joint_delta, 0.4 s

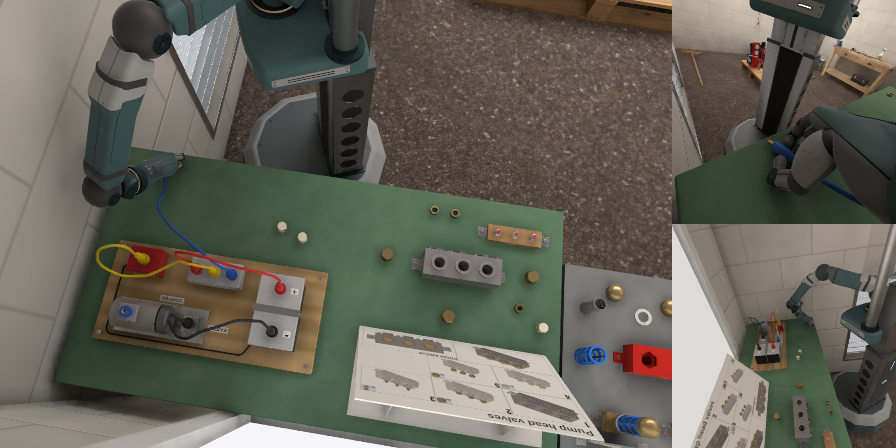R joints -39 67 74 82 -143, 415 247 -4, 7 -41 -91, -98 -18 0, 7, tips 18 31 106, 18 63 108, 7 44 74. Torso joints 700. Base. Camera 127 849 1174, -7 -29 -96, -97 23 1

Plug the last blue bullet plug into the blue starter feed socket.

R500478514509500499t499497500i501492500m500500499 B500500500
